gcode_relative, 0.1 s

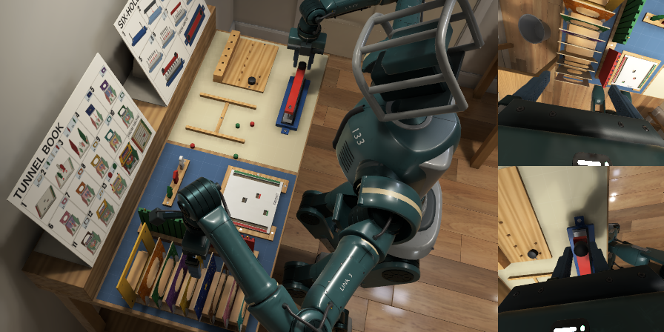R 305 -383 903, 1 1 -100, -100 -7 -1, 33. L 384 372 1083, -1 0 -100, 0 -100 0, 110. Base. Camera 223 770 2067, 11 -53 -84, -97 -26 4

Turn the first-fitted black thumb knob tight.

T1 G91 G1 X-0.2 Y0.0 Z-0.3 A0.1 B-0.1 C12.0 S33.5
